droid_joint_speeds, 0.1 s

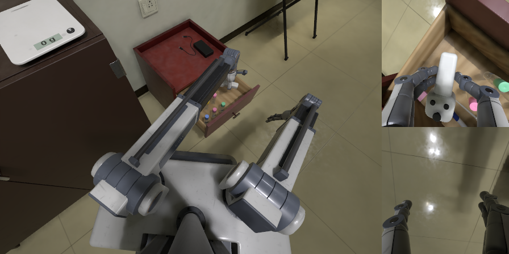R joints 37 73 98 0 -74 -94, 446 -468 63, 0 1 -100, 55 84 1, 126, tips 0 -75 146, 12 74 147, -12 74 147. L joints -27 82 239 7 -67 17, 677 -177 126, 18 -21 -96, -97 12 -21, 29, tips 0 24 145, 12 -21 146, -12 -24 146. Torso joints 165. Camera 21 4 894, 41 4 -91, 9 -100 0

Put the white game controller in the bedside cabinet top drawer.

[0.00, 0.00, 0.000, 0.00, 0.00, 0.00, 0.00, 0.000, 0.000, 0.000, 0.000, 0.000, 0.000, 0.000, 0.000, 0.000, 0.01, -0.32, 0.040, 0.02, 0.32, -0.05, 0.89, 0.000, 0.000, 0.000, 0.000, 0.000, 0.000, 0.000, 0.000, 0.000, 0.000]
